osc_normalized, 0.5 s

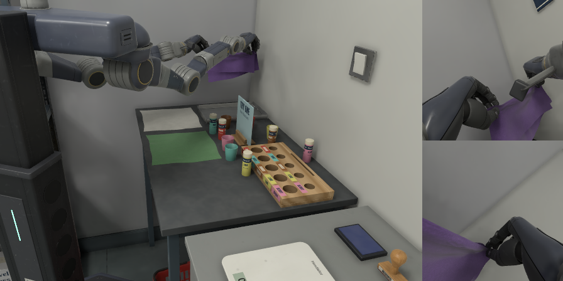R 862 -409 1153, 67 -33 -67, 70 0 71, 1, tips 13 40 125, 21 52 126, 4 59 124, -13 49 122, -28 51 109. L 770 -232 1150, 64 -51 -58, -67 0 -74, 0, tips 16 -41 122, 21 -55 125, 4 -54 124, -12 -51 122, -28 -52 109. Base. Camera -693 -636 1451, 87 22 -44, 26 -96 3

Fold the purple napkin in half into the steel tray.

[-0.002, -0.001, -0.176, 0.000, 0.000, 0.000, 1.00, 0.000, 0.000, 0.000, 0.000, 0.000, 0.000, 0.000, 0.000, 0.000, 0.000, 0.000, 0.000, 0.000, 0.000, 0.000, -0.001, -0.002, -0.173, 0.000, 0.000, 0.000, 0.99, 0.000, 0.000, 0.000, 0.000, 0.000, 0.000, 0.000, 0.000, 0.000, 0.000, 0.000, 0.000, 0.000, 0.000, 0.000, 0.000, 0.000, 0.000]
